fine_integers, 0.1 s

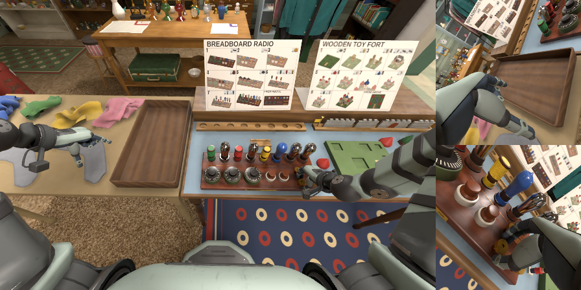R 391 -311 811, 0 -1 -100, 100 2 0, 34, tips 12 16 105, 20 62 106, 5 62 105, -9 34 55. L 402 387 976, 0 0 -100, -86 50 0, 61, tips 12 11 103, 13 -89 104, 5 -36 62, -9 -34 55. Base. Camera 125 9 1397, 59 1 -80, 2 -100 1
39144,-31065,81148,21936,22432,-73,3357,1235,1593,10471,1976,6215,10560,498,6206,10513,-869,3396,5518,40163,38728,97552,-15655,27236,-83,6092,1235,1085,10311,1257,-8892,10381,492,-3644,6223,-867,-3366,5492,0,0,0

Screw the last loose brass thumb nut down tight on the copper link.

39231,-31063,81146,17250,26201,-83,3361,1221,1607,10471,1986,6157,10554,496,6141,10509,-867,3396,5529,40174,38700,97549,-15651,27226,-88,6134,1240,1083,10315,1260,-8978,10365,494,-3645,6234,-870,-3368,5459,5,12,4
